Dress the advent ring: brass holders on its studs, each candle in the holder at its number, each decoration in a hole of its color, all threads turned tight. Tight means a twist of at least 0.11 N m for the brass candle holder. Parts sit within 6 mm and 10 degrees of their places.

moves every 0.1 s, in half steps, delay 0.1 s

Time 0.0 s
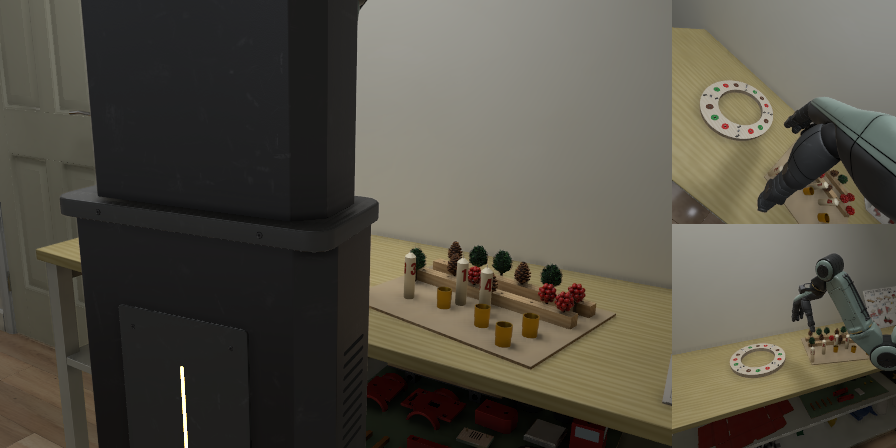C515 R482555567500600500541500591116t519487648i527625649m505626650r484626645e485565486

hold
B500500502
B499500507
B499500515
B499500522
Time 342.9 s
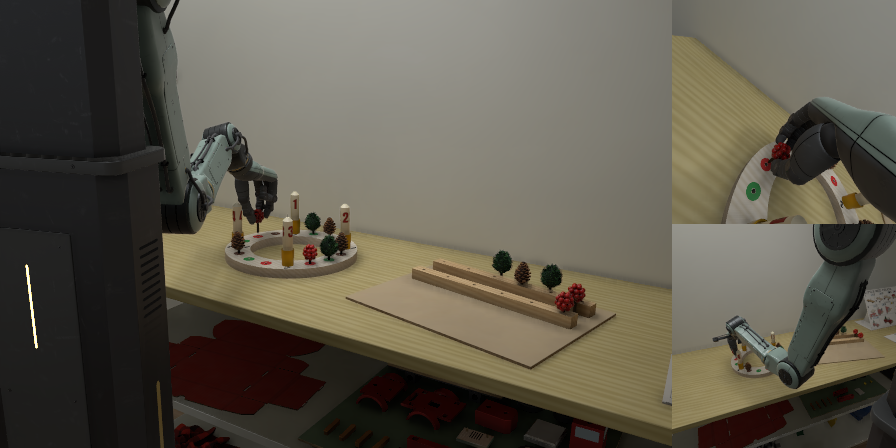C515 R451608660507599514547484587026t519534649i531579650m508579650r486551567e428572540

R500512500
R500510500
R500506500
hold
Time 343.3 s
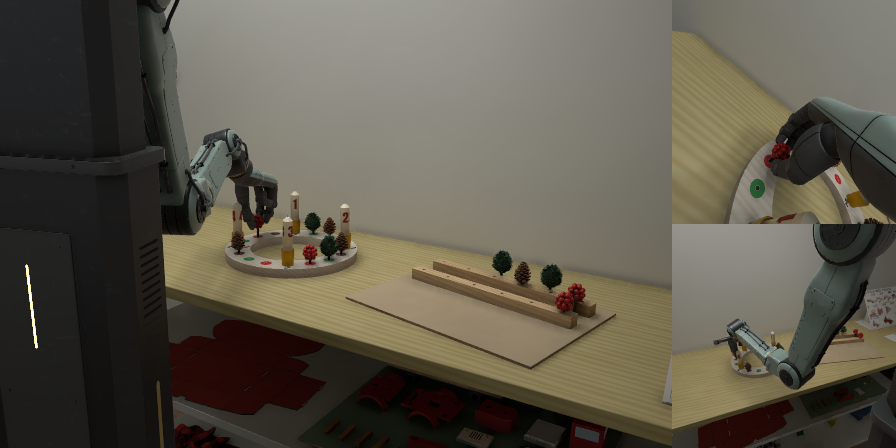C515 R451610661507599514548484587026t519534649i531579650m508579650r486551567e428572539

hold
hold
R500506500
R500512500
R500514500
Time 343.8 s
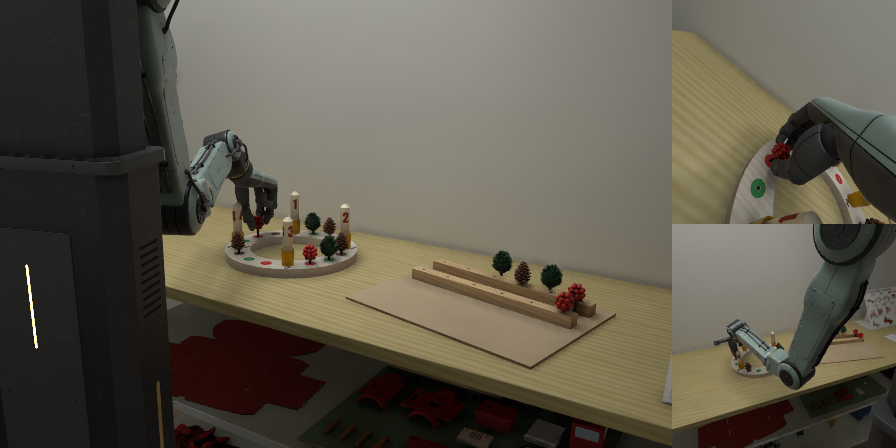C515 R451611661507599514547484587026t519534649i531579650m508579650r486551567e428572539

R500510500t501507498i500497499m500496498
R500506500t500502500i500499500m500499500
R500504500t500499500i500501500m500501500
hold
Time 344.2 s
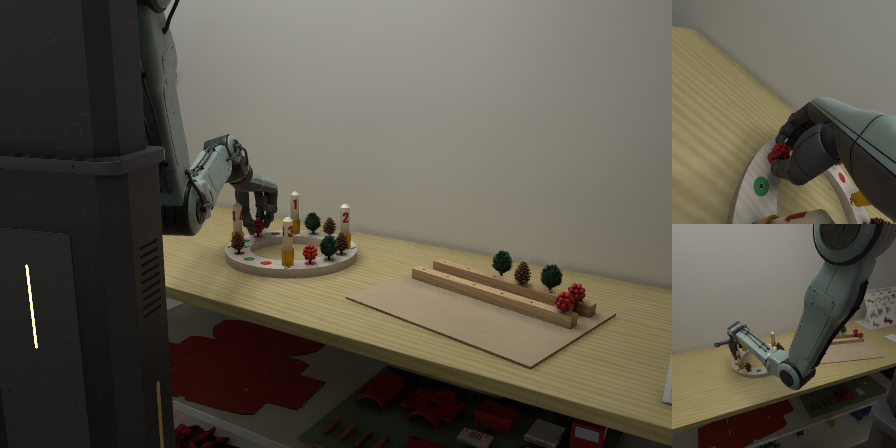C515 R451613661507599514547484587028t519533649i531579650m508579650r486551567e428572539

Ri500501500m500501500
Rt500499500i500501500m500501500
Rt500497500i500503500m500503500
Rt500494500i500505500m500505500r500499504
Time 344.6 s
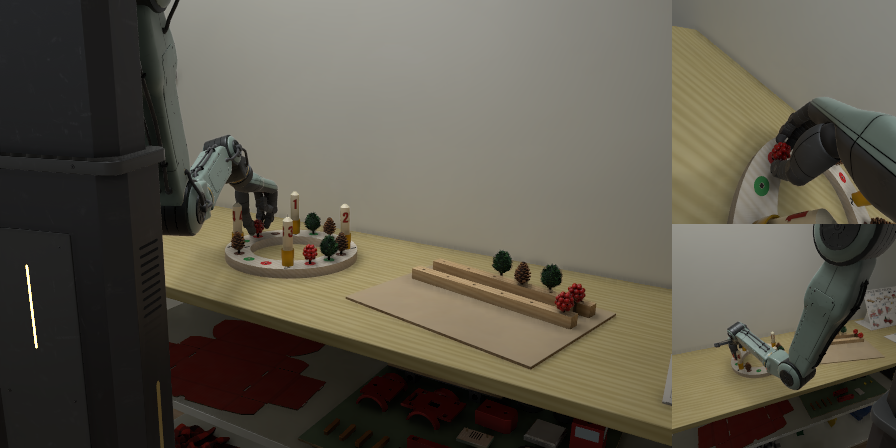C515 R451613661507599514547484587031t519532649i531581650m508581650r486551567e428572539

Rt500496500r500499506
Ri500502500r500499507
Rr500499507
R500488500r500499506
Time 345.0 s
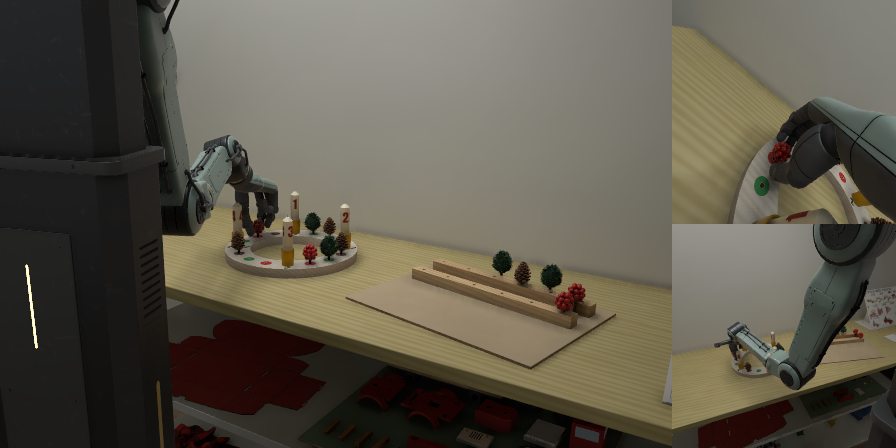C515 R451613661507599514547484587039t519527649i531585650m508585650r487550574e428572539

R500468500r500499504
R502446498t500497500i500503500m500503500r500499502
R507430497t500494500i500506500m500506500
R522424490498502500500t500493500i500506500m500506500r500500501
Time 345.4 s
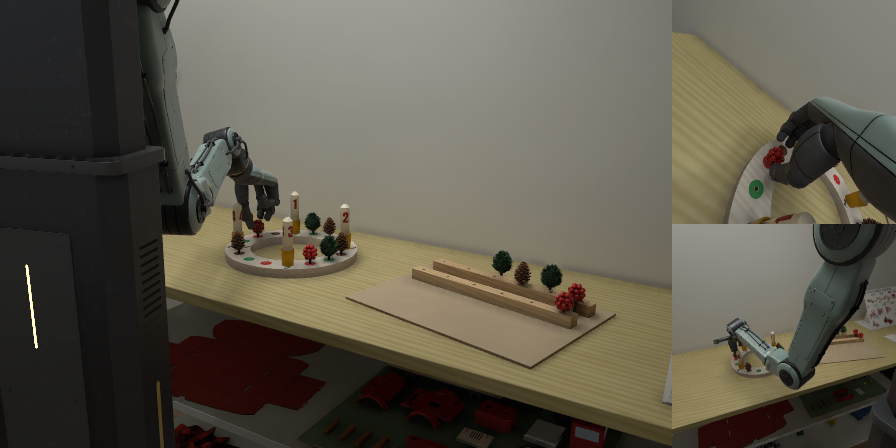C515 R451605660507599514547484587043t519526649i531587650m508587650r487548579e429572540

R545432477498506500500
R567448463500508500500
R583462455500510500500
R592476451500512500500
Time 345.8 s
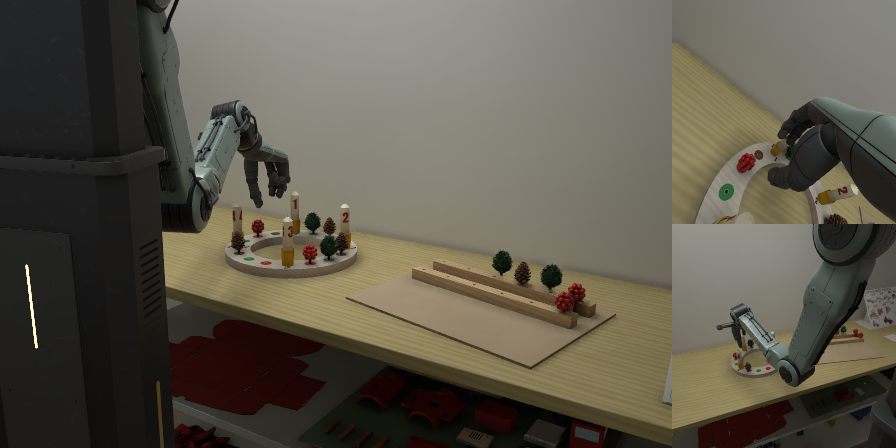C515 R462591655508599514551484584053t519520649i531592650m509592650r487549580e432572540

R594486449498512500500
R594490449498512500500
R594492449500512500500
R594494449500512500500
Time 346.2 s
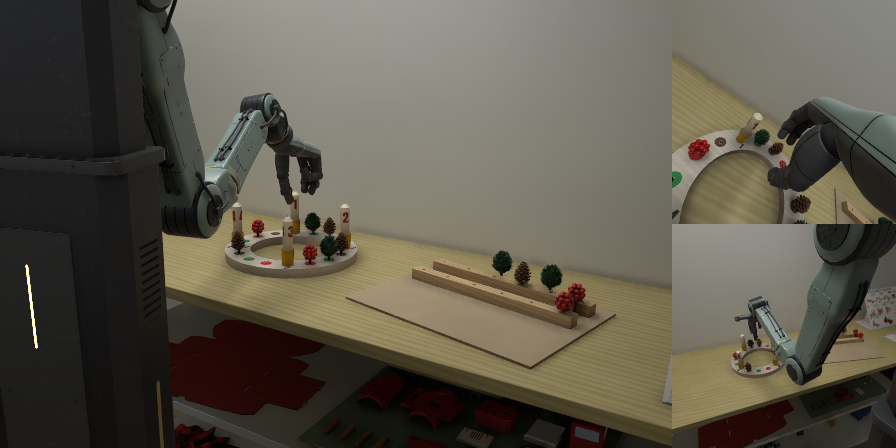C515 R483588644509599513559484579053t519520649i531592650m508592650r487549580e438573536

R596494450498514500500
R596494450498514498500
R594494449500512498500
R594494447500512500500
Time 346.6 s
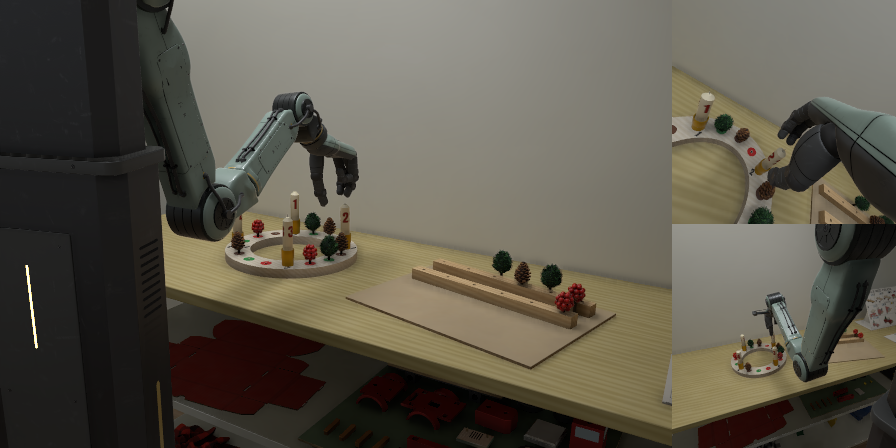C515 R507587631510599512567484573053t519520649i531592650m508592650r487549580e444572534

R596492448500512500500
R596492450500512498500
R594494449498512498500
R594494449498512500500
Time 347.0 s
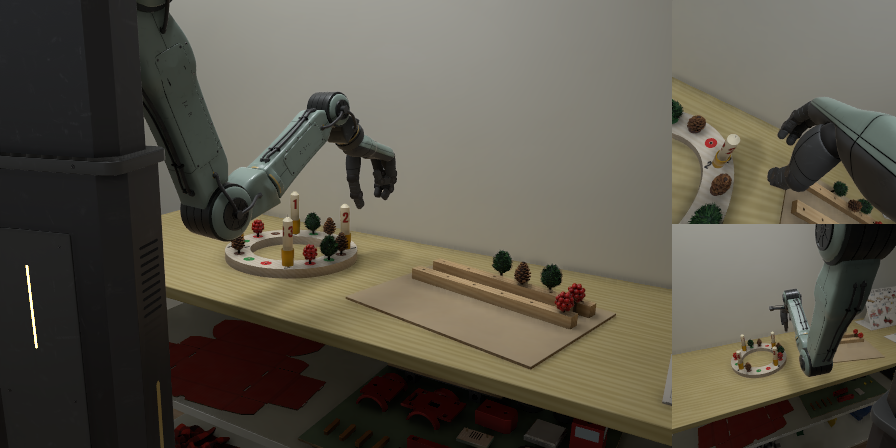C515 R526585621511599511572484567053t519520649i531592650m508592650r487549580e451571533

R594492449500512500500
R594492449500512498500
R594494449500510498500
R594494449498510498500
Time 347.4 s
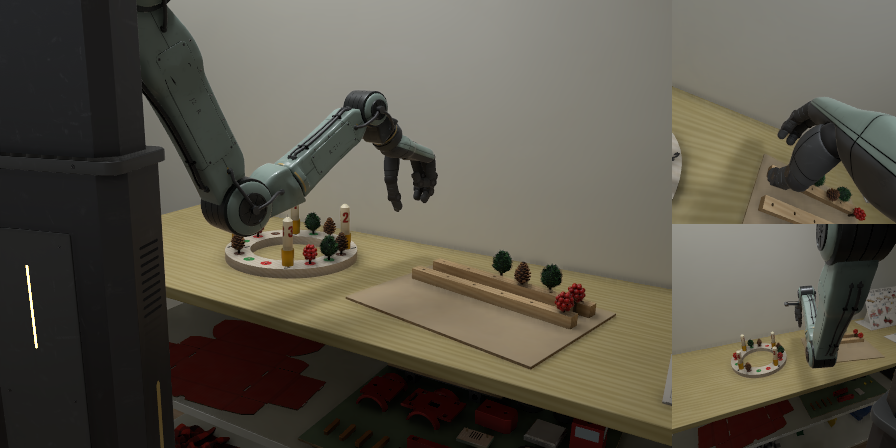C515 R547584611512599510578485561053t519520649i531592650m508592650r487549580e461568532

R596494448498510498500
R594498449500508500500
R594504449500508500500
R592514451500508498500
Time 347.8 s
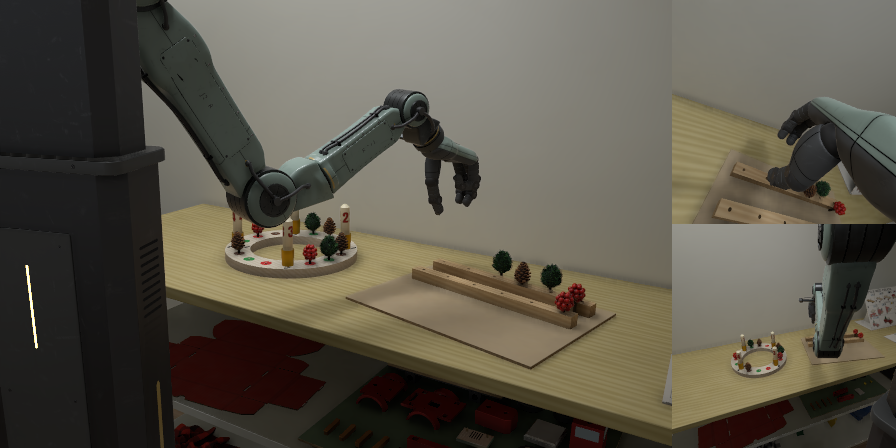C515 R568583599512599509582485556053t519520649i531592650m508592650r487549580e473562532

R587528452500508498500
R574544460500506498500
R554560471500504498500
R531564483
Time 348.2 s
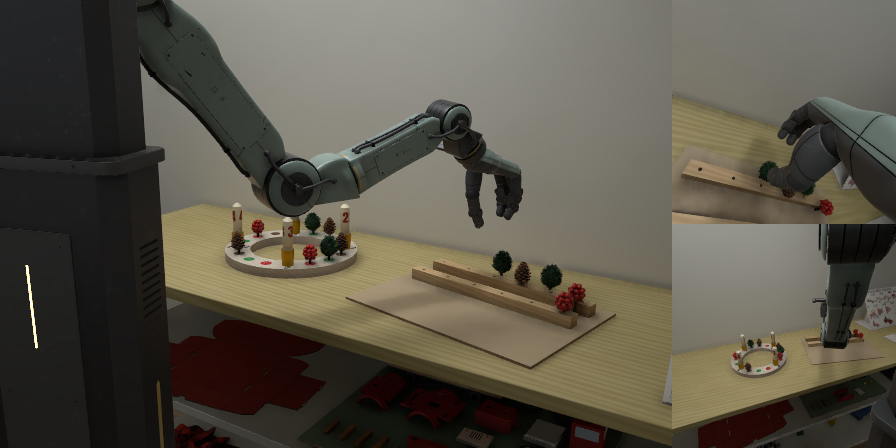C515 R587593589512599508584485552053t519520649i531592650m508592650r487549580e481558529

R514554492
R502536498
R498516502
hold
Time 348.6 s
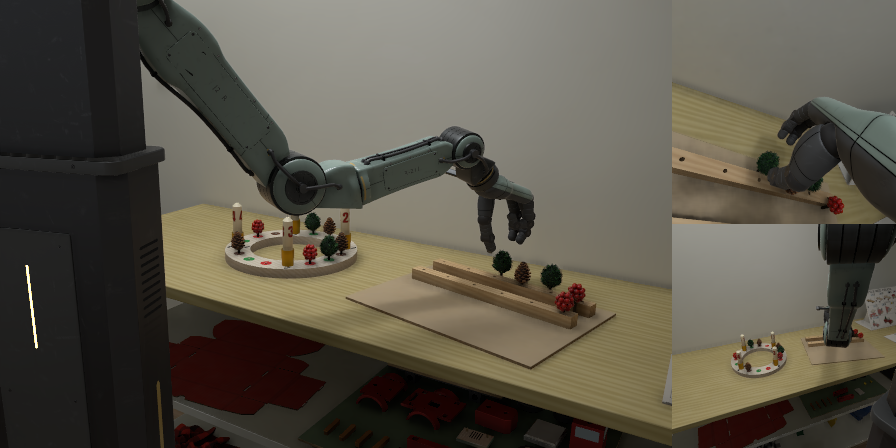C515 R589601588513599508584485551053t519520649i531592650m508592650r487549580e481558529

hold
hold
R500512500
R500524500
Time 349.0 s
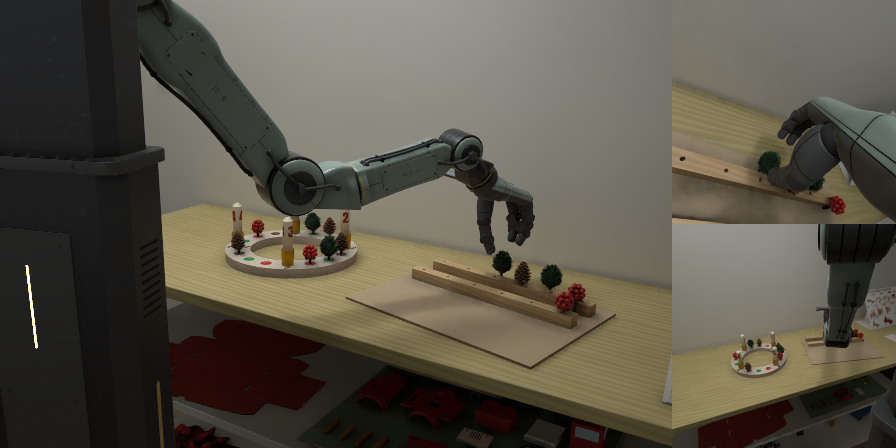C515 R589601588513599509584484551053t519520649i531592650m508592650r487549580e481558529

R500532500
R500532500
R498530500
R498522500t501503500i500498500m500498500
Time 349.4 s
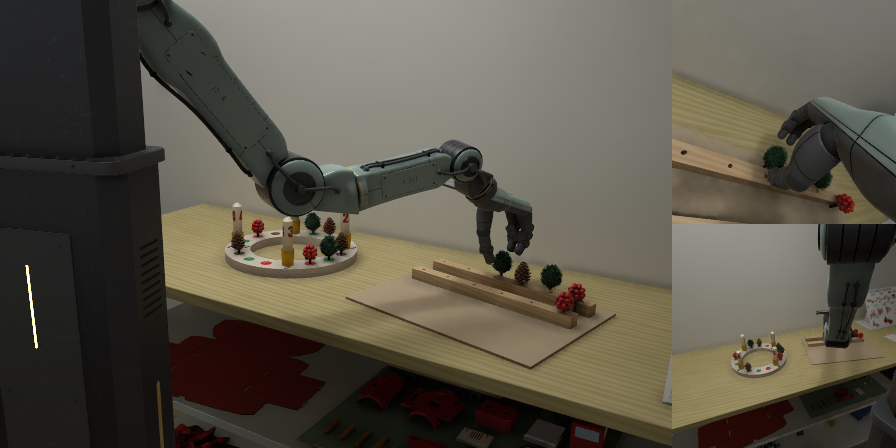C515 R589608588513599508584485551053t519520649i531592650m508592650r487549580e480559528

R500514500t501507500i500495500m500494500
R500508500
R500504500t500505500i500495500m500494500
Rt500504500i500495500m500494500
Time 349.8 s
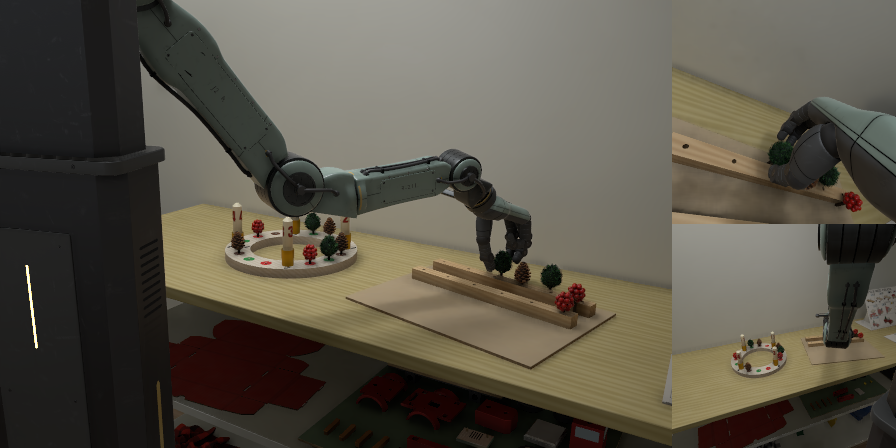C515 R589611588513599508584485551042t520526649i531587650m508586650r487549580e480559528

Rt500504500i500495500m500494500
R500500500t500499500i500495500m500499500
Ri500495500
R500502500t500503499i499500500m500497499
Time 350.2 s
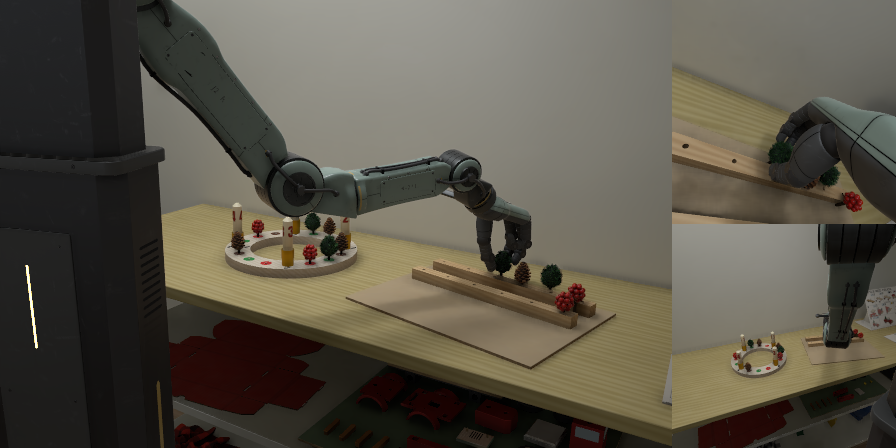C515 R589611588513599508584484551038t520526649i531582650m508583650r487549580e480559528

Rt500509499i499500500m500495499r500500498
Rr500500496
Rt500509499i500498499
Ri500497499m499495498r500500496
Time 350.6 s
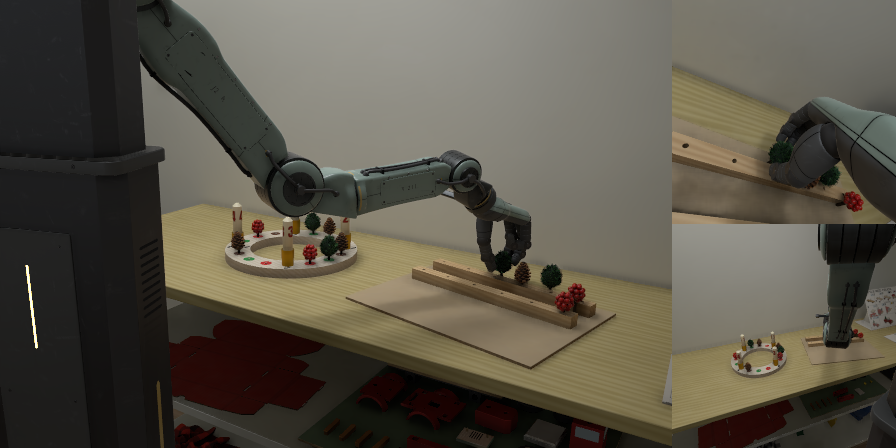C515 R589611588513599508584484551036t520528649i530582650m509583650r487549577e480559528

R500498500r500500497
R500482500r500500497
R498464500r500501497
R493446503
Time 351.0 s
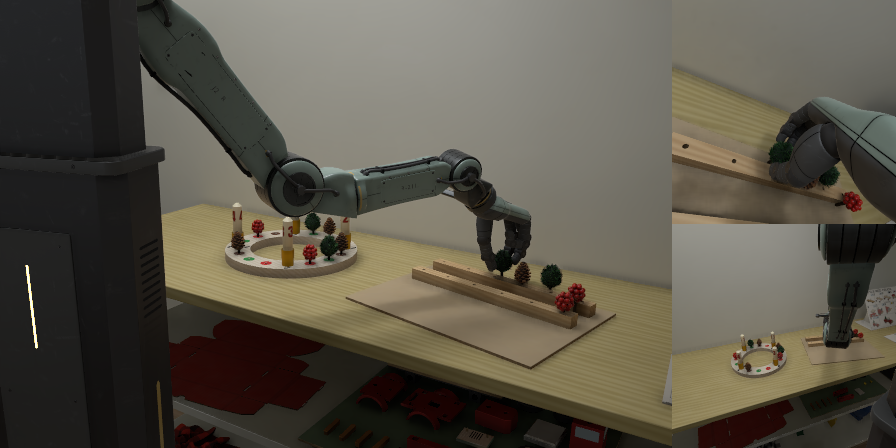C515 R589609588513599509584484551036t520528649i531582650m508582650r487549573e480559528

R487432506500496500500r500501497
R465432514500490500500r500501497
R441444526500482500500t500509498i500496499r500501497
R421460535498476502500t500510498m500494498r500501498
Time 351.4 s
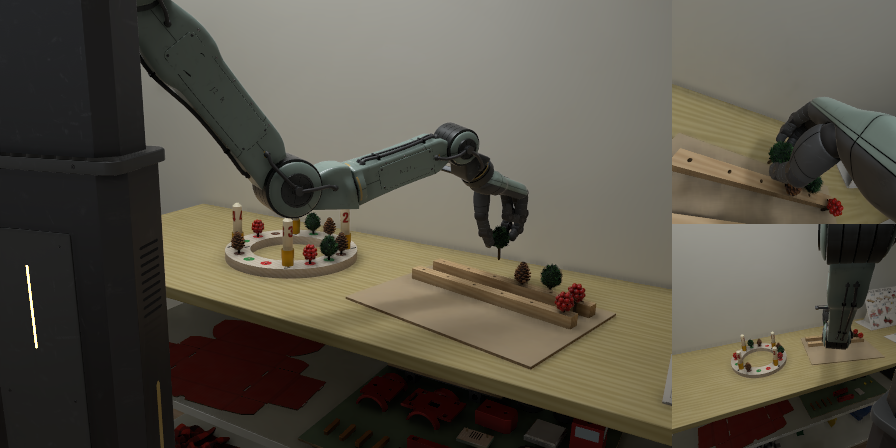C515 R584595590513599509582484556035t520528649i531582650m508582650r487550569e477561528

R410472541498472502500t500511497r500501499
R403484544500470502500
R401492544502468502500t501511498
R401496544502468502500
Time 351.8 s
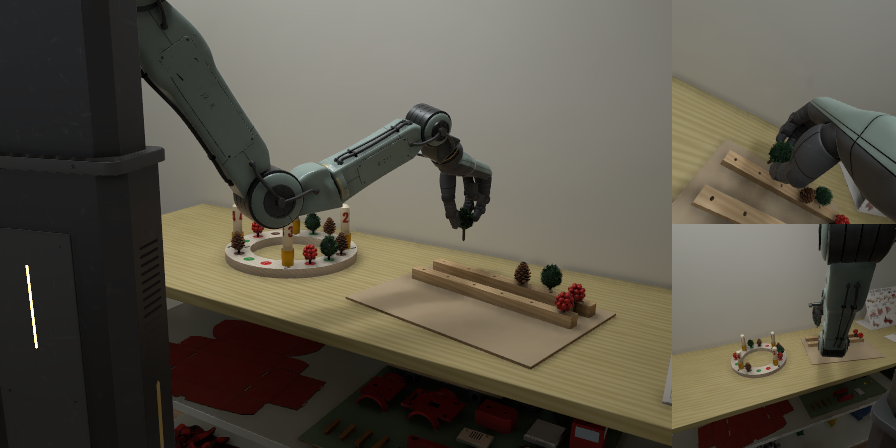C515 R564589599511599511568484571035t519528648i531581650m508582650r487551568e468566528

R401498546500468502500
R401498546500466502500
R399500545500464502500
R401498546502464502500
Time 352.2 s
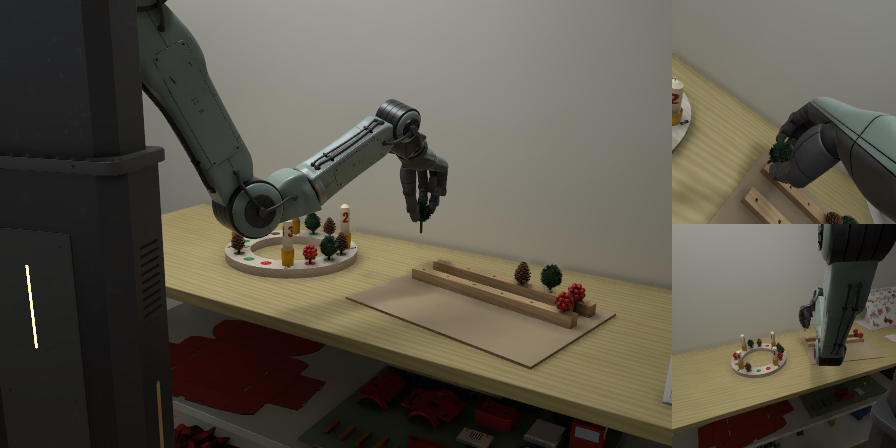C515 R542588609508599513549484586035t520528649i531581650m508582650r487551568e460569528

R401498544502464502500
R401498544500464502500
R399498545500464502500
R401496546500464502500
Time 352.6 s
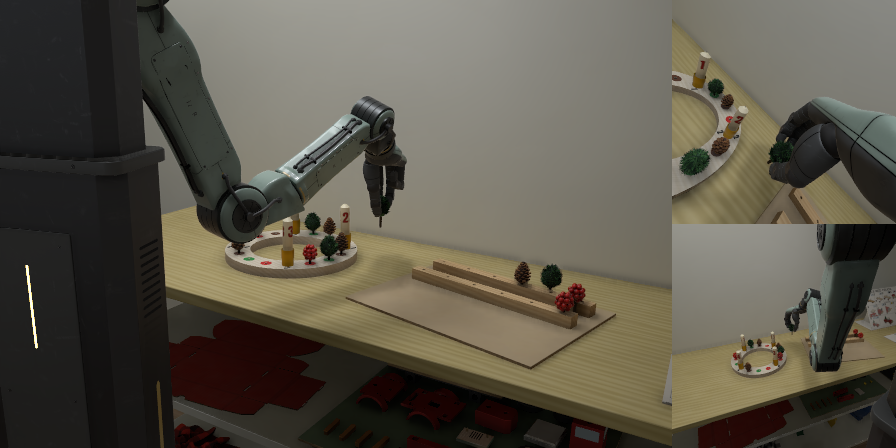C515 R520588618504599515524485596035t520528649i531581650m508582650r487551568e454571529

R401498546502462502500
R401498546502462502500
R401498546500462502500
R401498546500462502500
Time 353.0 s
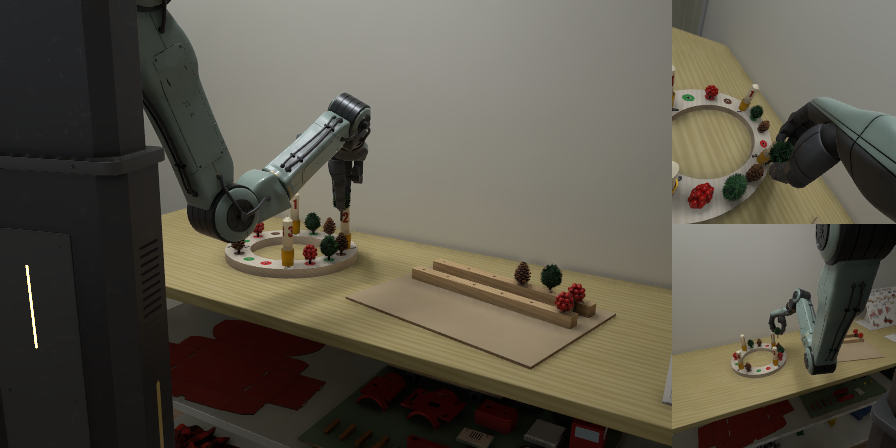C515 R498587627500599516497484599035t520528649i531581650m508582650r487551568e451571532

R401498546502462502500
R403498544502464502500
R403496544500464502500
R403498544500462500500
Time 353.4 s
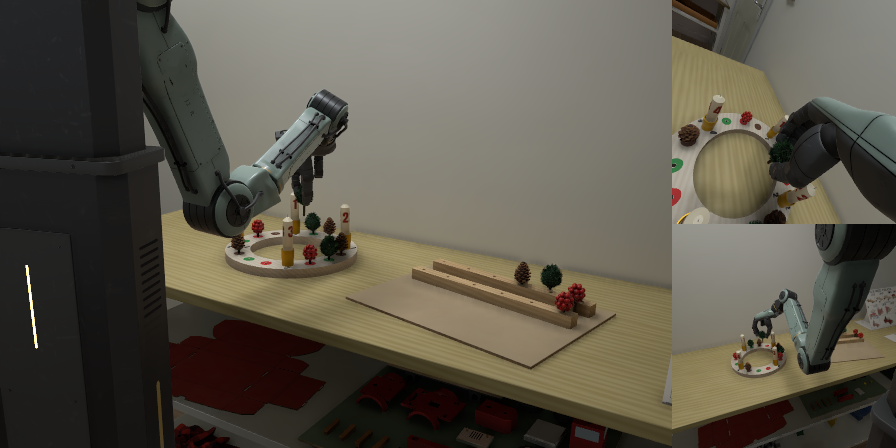C515 R476587637496599515470485594035t520528649i531581650m508582650r487551568e448570538

R403502544502462500500
R405510544502464502500
R407522543500466502500
R423536535500472502500
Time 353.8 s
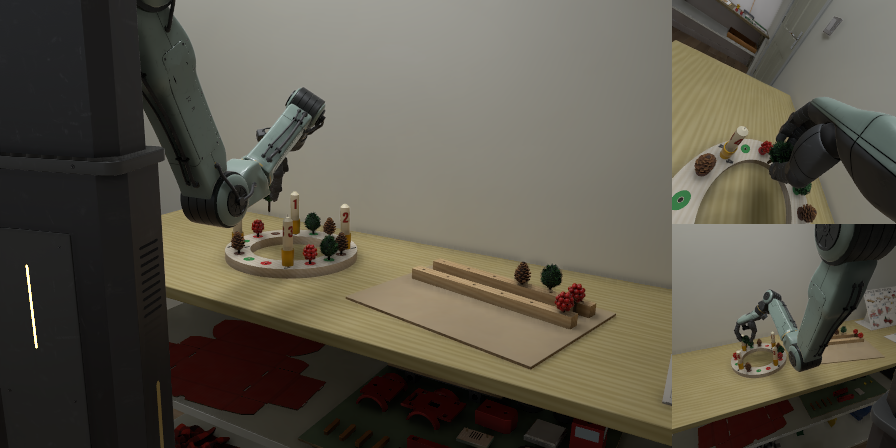C515 R455588646492599513445485582035t520528649i531581650m508582650r487551568e445567546

R445548525502480502500
R471550513502488500500
R489544506
R498526502
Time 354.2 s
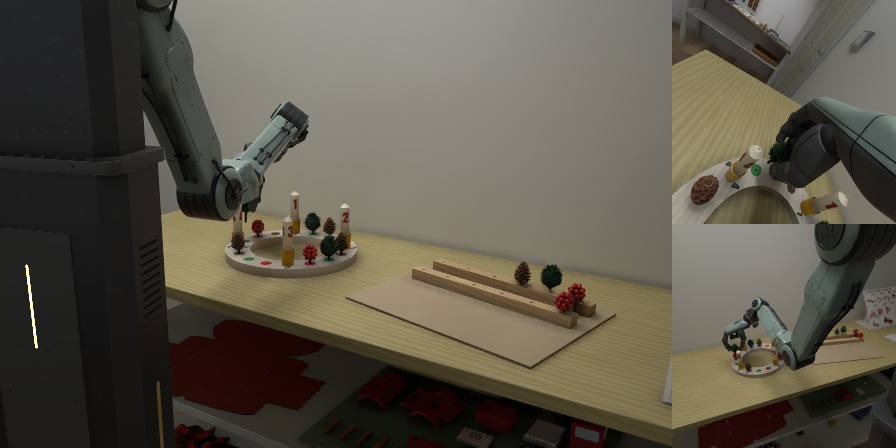C515 R445598650490599512435485574035t520528649i531581650m508582650r487551568e443567547

hold
hold
hold
R500512500496500499500
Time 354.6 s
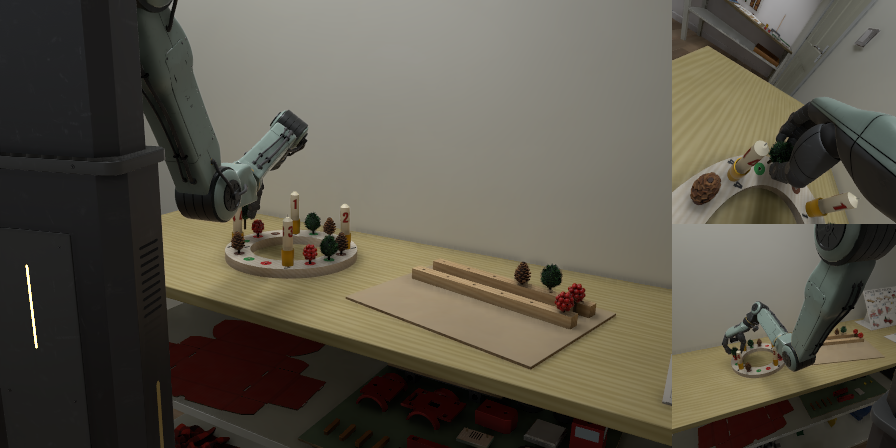C515 R444600651490599512435484574035t520528649i531581650m508582650r487551568e442567547

R498524500492500499500
R498528500494500499500t499511498i499496499
R500524500
R500520500
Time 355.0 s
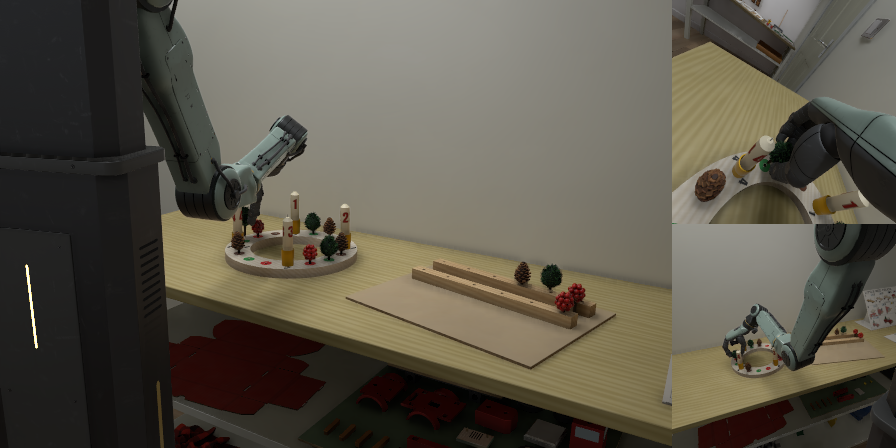C515 R444605650491599508435488575035t519528649i531581650m508582650r487551568e442567547

R500516500
R500512500
R500510500
hold
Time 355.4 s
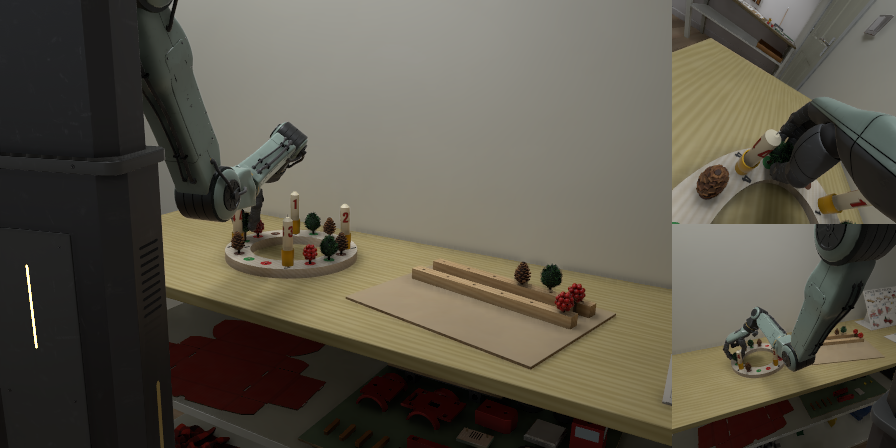C515 R444608650491599508435488575035t519528649i530581649m508582650r487551568e442567547

hold
hold
R500508500
R500514500
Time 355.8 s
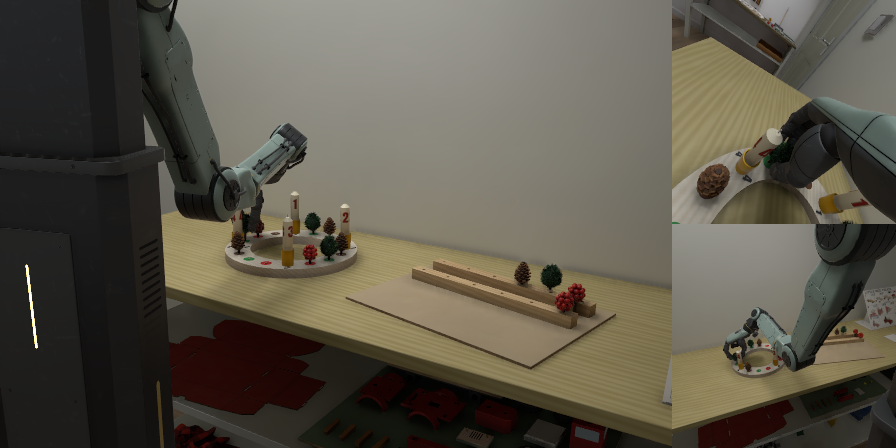C515 R444609650491599508435488575035t519528649i530581649m508582650r487551568e442567547

R500514500t501511498
R500510500t501508499i500497500m500495499
Rt500503500i500499500m500498500
R500502498t499500500i500501500m500501500
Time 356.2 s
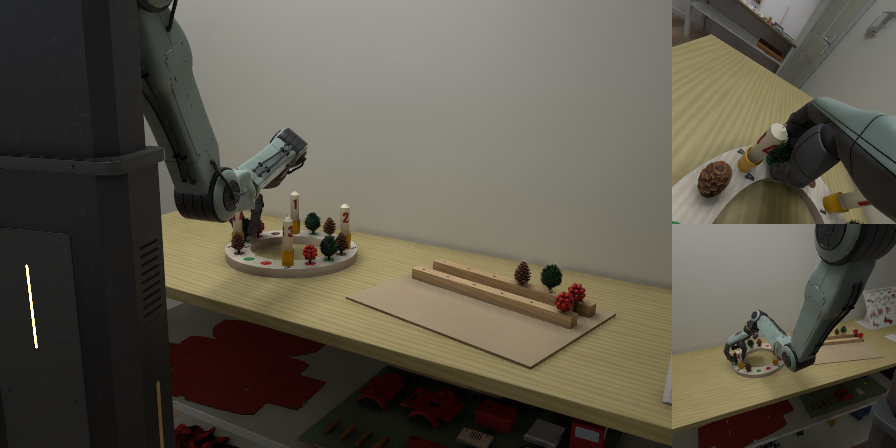C515 R444611650491599508435488575036t519527649i531582650m508583650r487551568e442567547

Rt500499500
R500502500i500501500m500501500
Rt500499500i500501500m500501500
Rt500497500i500503500m500503500
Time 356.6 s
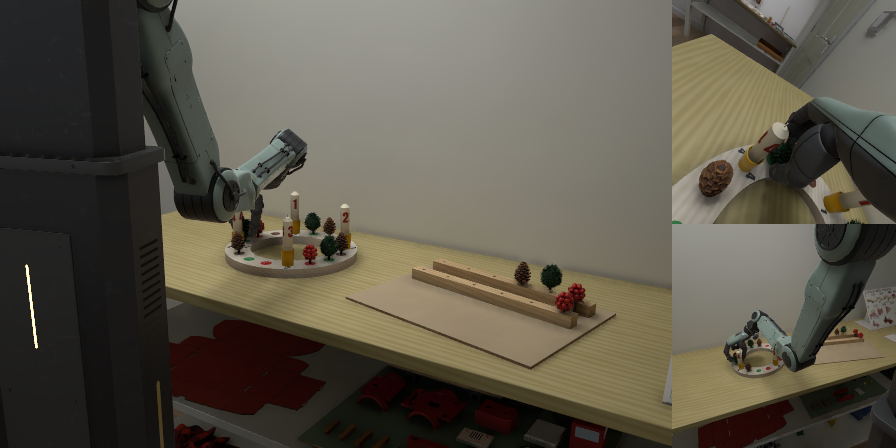C515 R444612650491599508435488575039t519526649i531583650m508584650r487551568e442568547

Rt500495500i500506500m500506500r500499503
Rt500496500r500498507
Rt501498499r500497508
Rr500498507
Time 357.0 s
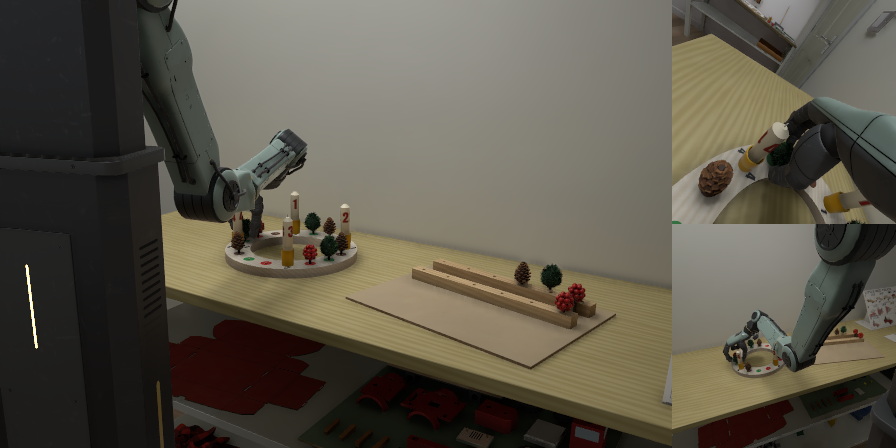C515 R444612650491599508435488575049t519522649i531589650m508590650r487549574e442568547

R500496500t501501500i500501500r500499505
R500480500r500500503
R502462498i500499500m500498499r500500502
R509444493500502500500t500502500i500499500
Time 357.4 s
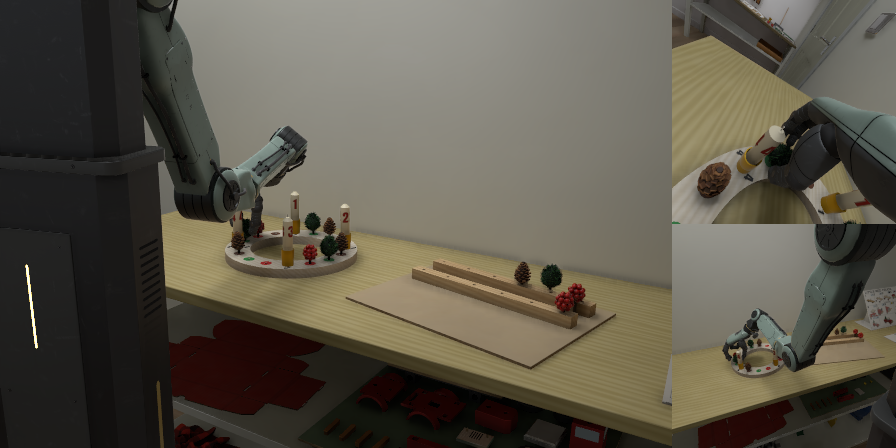C515 R444608650491599508435488575048t520523649i531589650m508590650r487548579e442567547

R522436488500506500500t500506499i500497500m500496499r500500499
R547440476498514498500t500501500i500501500m500500501r500501500
R567450465498520498500t500504500i500498500m500499500r500500499
R581466457500526498500t500498500i500500501m500501500r500500501
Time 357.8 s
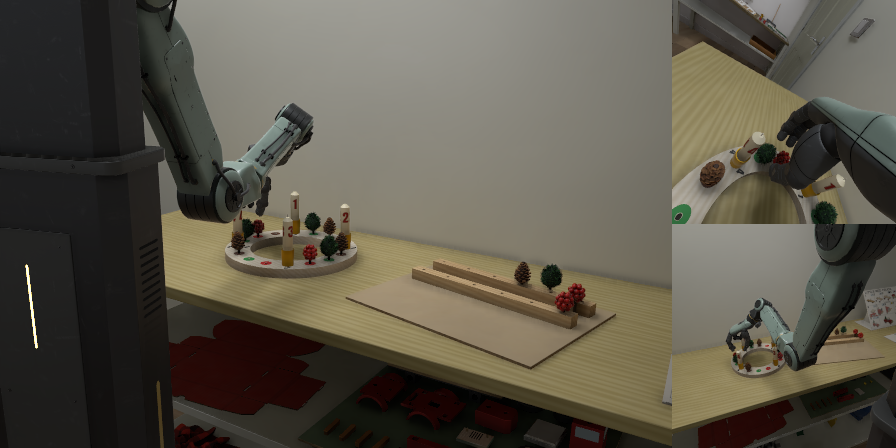C515 R454595645493599509442488581043t520526648i531588650m508588650r487549579e445568545

R589478453501528496500i500499500
R592488451499528496500
R592494451499528496500
R594496451499530496500i500501500
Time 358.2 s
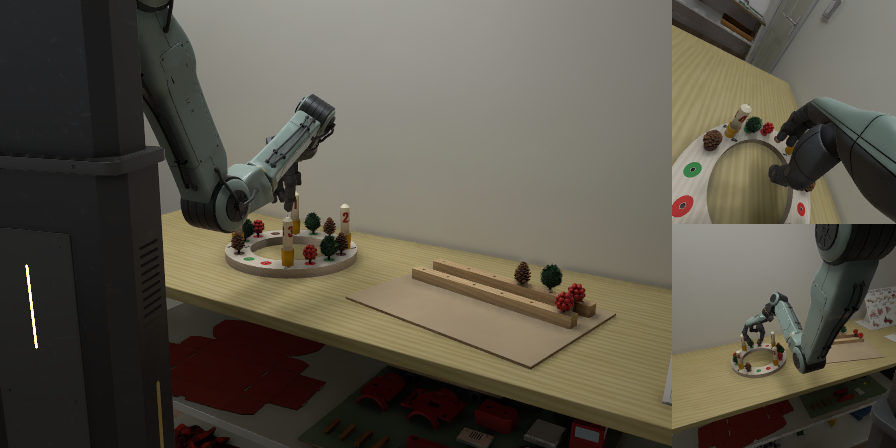C515 R474591635497599511461489591044t520525648i531587650m508588650r487548580e448570537

R594498449499530496500
R592496449499530496500
R594496451497530495500
R593496453497530495500
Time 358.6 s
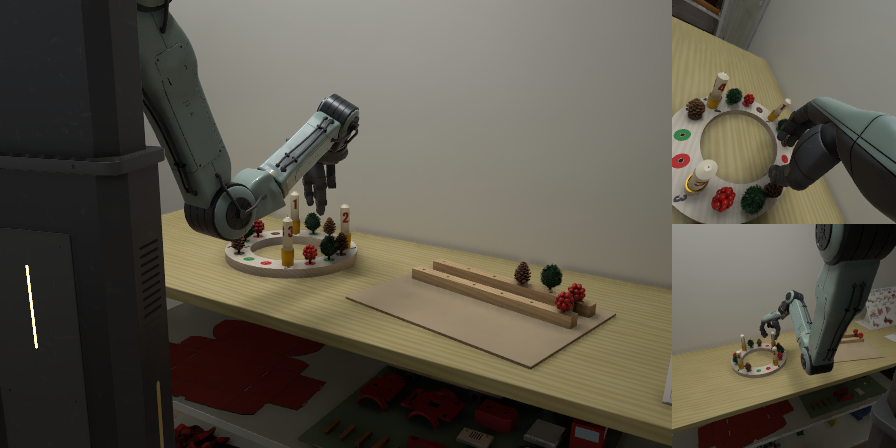C515 R495590624502599510482490598045t520524648i531588650m508588650r487548580e451571532

R593496453499530496500
R592496451499528496500
R594496451497528493500
R594496451497528495500
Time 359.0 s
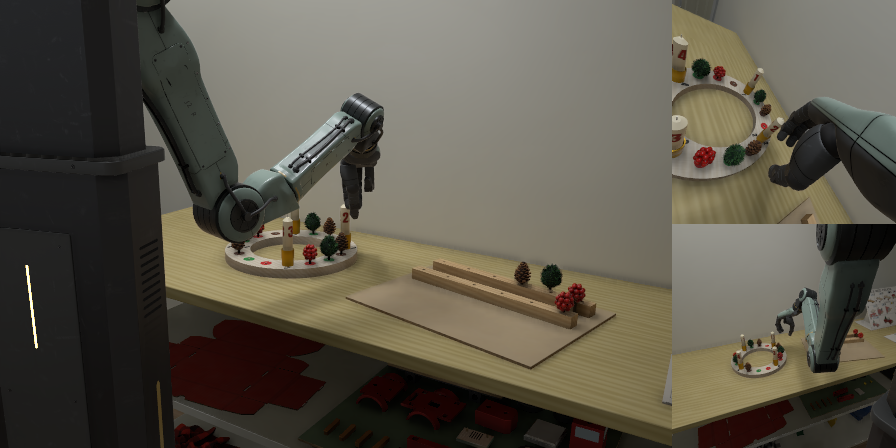C515 R516589614507599508504492600045t520524648i531588650m508588650r487548580e456571529

R593496453497528495500
R591496453497528495500
R591496453497528495500
R594496451497528495500
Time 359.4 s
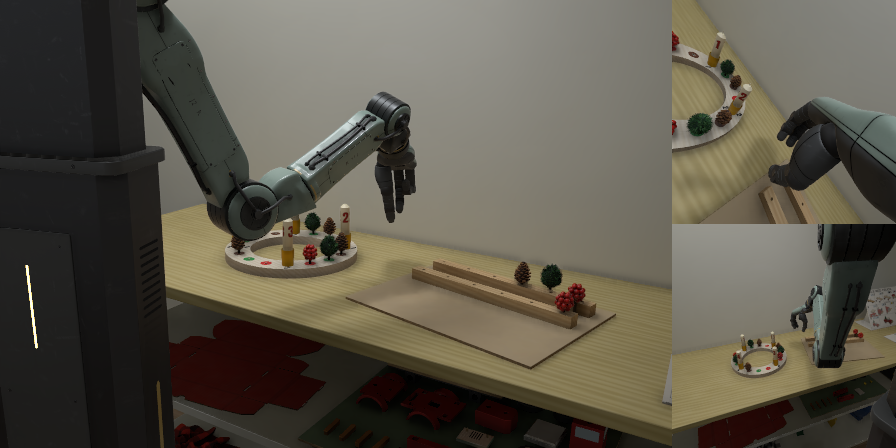C515 R539589602511599504528493596045t520524648i531588650m508588650r487548580e462569528

R594496451497526495500
R593494453497526495500
R591496453497526495500
R593496453497524495500
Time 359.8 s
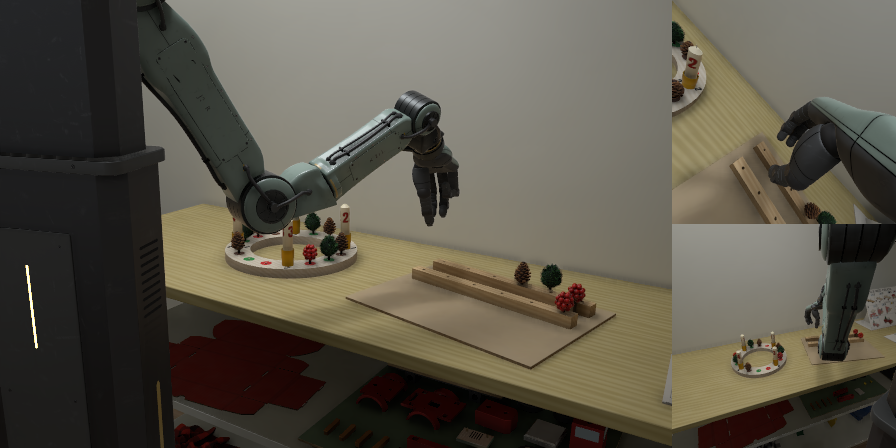C515 R558588592513599500544494590045t520524648i531588650m508588650r487548580e471565527

R593496453497524495500
R593498453496524497500
R593502453496522497500
R591512455497520495500
